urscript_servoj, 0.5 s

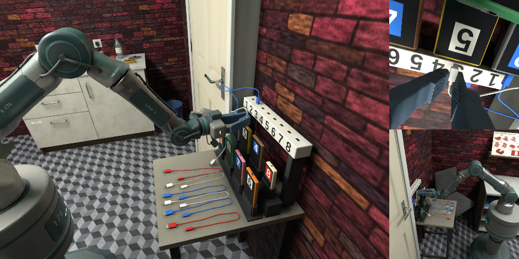R joints -2 50 94 -3 -56 2, 867 41 977, 100 8 2, -8 100 1, 10. Torso joints 104. Base. Camera 559 -602 1360, 15 84 -52, 97 -22 -6
servoj([-0.0365, 0.8795, 1.6449, -0.0499, -0.9743, 0.0428])
rq_move(226)
set_torso([0.104])
set_base([0.000, 0.000, 0.0000])

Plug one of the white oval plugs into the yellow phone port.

servoj([-0.0369, 0.8952, 1.6367, -0.0483, -1.0020, 0.0494])
rq_move(254)
set_base([0.000, 0.000, 0.0002])
